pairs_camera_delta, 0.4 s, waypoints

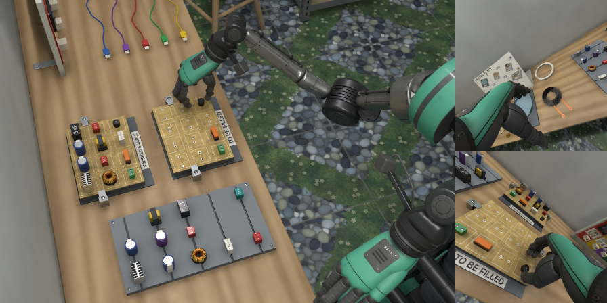R -77 -133 1399, 0 57 82, -95 26 -18, 38, tips 14 19 126, 23 71 126, 6 72 125, -10 40 66, -22 39 60. L 195 211 871, 0 59 81, 87 -39 29, 96, tips 15 12 123, 21 -106 124, 4 -106 125, -13 -107 122, -28 -104 102. Base. Camera 1104, 1 -59 -81

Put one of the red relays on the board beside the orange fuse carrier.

R: position x=+1 y=+39 z=-61 rotation rx=-0.2 ry=-0.7 rz=+0.5 grip=+1 thumb thumb_x=+0 thumb_y=+1 thumb_z=-1 index index_x=+0 index_y=+1 index_z=+0 middle middle_x=+0 middle_y=+1 middle_z=+0 ring ring_x=+0 ring_y=+0 ring_z=-1 little little_x=+0 little_y=+0 little_z=+0 | L: position x=+1 y=-1 z=-1 rotation rx=+0.0 ry=-0.1 rz=+0.1 | base forward=+0 left=+0 turn_left=+0.0
